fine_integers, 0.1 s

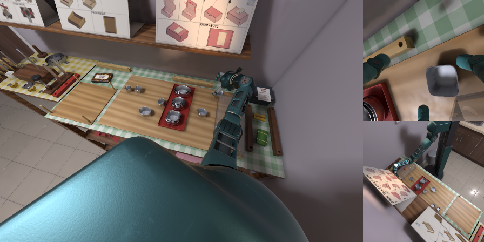R 663 342 84, 19 46 -87, -32 -80 -50, 102, tips 0 -60 153, 51 30 153, -51 29 153. Base. Head 49 59. Camera 75 51 651, 34 39 -85, 75 -66 0
66343,34161,8436,-25761,4998,-1383,10203,0,-5995,15274,5120,2956,15277,-5098,2943,15267,0,0,0,8516,10249

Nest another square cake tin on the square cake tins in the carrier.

66278,34232,7424,-25743,5111,-1413,9846,0,-5595,15274,4920,2856,15277,-4898,2843,15267,-19,-2,2,8498,10249
